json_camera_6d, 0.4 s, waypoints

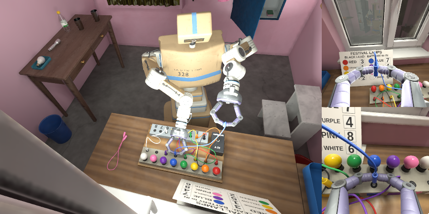R 73 255 1010, -22 97 -9, -95 -19 23, 5, tips 0 -12 128, 0 9 129. L 243 73 727, -24 95 -21, -95 -19 24, 5, tips 0 12 130, 0 -10 131. Base. Camera 1048, -10 -60 -80
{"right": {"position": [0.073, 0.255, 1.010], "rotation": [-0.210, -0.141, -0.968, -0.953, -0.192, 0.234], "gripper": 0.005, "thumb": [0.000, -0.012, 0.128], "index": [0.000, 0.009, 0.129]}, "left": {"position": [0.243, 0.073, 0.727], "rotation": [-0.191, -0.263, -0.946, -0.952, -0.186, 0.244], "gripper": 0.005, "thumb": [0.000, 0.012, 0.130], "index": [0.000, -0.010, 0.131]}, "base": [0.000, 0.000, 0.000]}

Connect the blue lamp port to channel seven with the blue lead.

{"right": {"position": [0.074, 0.261, 1.018], "rotation": [-0.211, -0.148, -0.966, -0.953, -0.190, 0.237], "gripper": 0.000, "thumb": [0.000, 0.004, 0.118], "index": [0.000, -0.017, 0.109]}, "left": {"position": [0.243, 0.073, 0.727], "rotation": [-0.191, -0.263, -0.946, -0.952, -0.186, 0.244], "gripper": 0.000, "thumb": [0.000, 0.003, 0.125], "index": [0.000, 0.004, 0.122]}, "base": [0.000, 0.000, 0.000]}
